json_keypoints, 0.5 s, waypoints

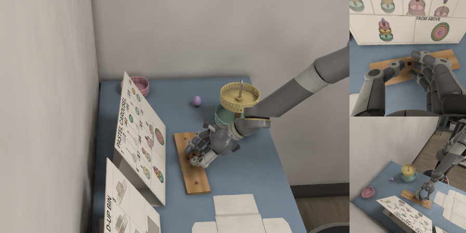R 705 225 68, 69 13 -72, 24 -97 5, 19, tips 0 -19 175, 30 15 176, 0 23 179, -30 16 177. Base. Camera 351 1480 1245, 26 -75 -61, -94 -34 1
{"arm": {"points": [622.4, 209.6, 153.8, 700.0, 243.5, 66.7, 709.1, 206.0, 68.8], "thumb": [0.0, -19.1, 174.5], "index": [30.3, 15.2, 176.4], "middle": [0.0, 22.8, 178.6], "ring": [-30.3, 16.0, 176.5]}, "base": [0.0, 0.0, 0.000]}

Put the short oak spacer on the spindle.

{"arm": {"points": [622.2, 209.6, 192.4, 701.6, 236.3, 105.6, 707.1, 213.3, 106.9], "thumb": [0.0, -13.5, 172.7], "index": [30.3, 13.6, 176.6], "middle": [0.0, 13.8, 175.5], "ring": [-30.3, 14.4, 176.9]}}
